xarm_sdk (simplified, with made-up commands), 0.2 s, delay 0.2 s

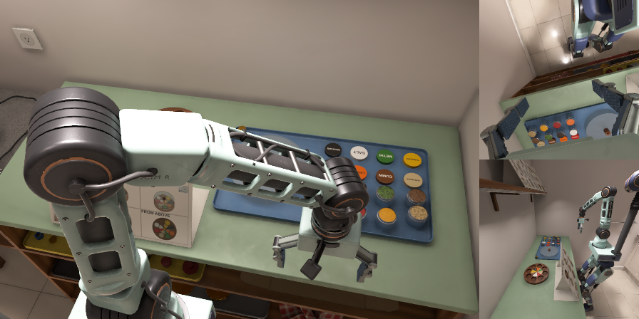R 188 -300 262, 0 0 -100, 0 100 0, 138. Base. Camera -162 -265 1043, 59 18 -79, 22 -97 -6
arm.set_servo_cartesian([187.9, -300.3, 261.9, 179.9, 0.0, 180.0])
arm.set_gripper_position(850)
base.move(0.0, 0.0, 0.0)

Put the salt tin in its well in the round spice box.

arm.set_servo_cartesian([188.1, -299.8, 262.0, 180.0, 0.0, 180.0])
base.move(1.7, -7.8, 0.1)
